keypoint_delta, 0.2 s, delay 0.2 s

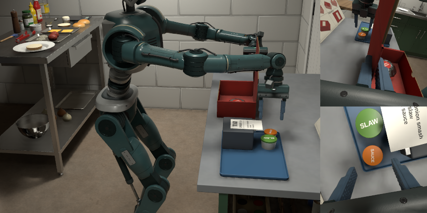R 394 668 1367, -5 98 -22, -98 0 20, 65. L 406 583 1727, -20 25 -95, -98 1 21, 8. Base. Camera 757, -2 41 91, 100 4 0

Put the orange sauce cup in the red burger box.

R498555487500499499500499499 L500502501506502498497503500 B500500500
